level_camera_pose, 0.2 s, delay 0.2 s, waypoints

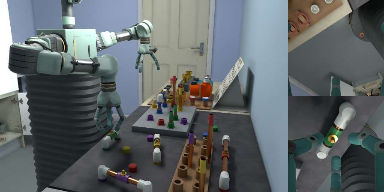R -137 369 940, 0 100 0, -93 0 36, 45, tips 0 -30 147, 26 15 147, -26 15 147. L 6 224 1534, 0 100 0, -34 0 -94, 142, tips 0 82 147, 71 -41 147, -71 -41 147. Base. Camera 441, 0 25 97, 100 0 0
R466592485500600500407500536045t500500500i500500500m500500500 L501556634500600500466500406142t500500500i500500500m500500500 B500500500

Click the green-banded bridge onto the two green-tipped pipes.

R466598485500600500407500536043t500502500i498498500m502498500
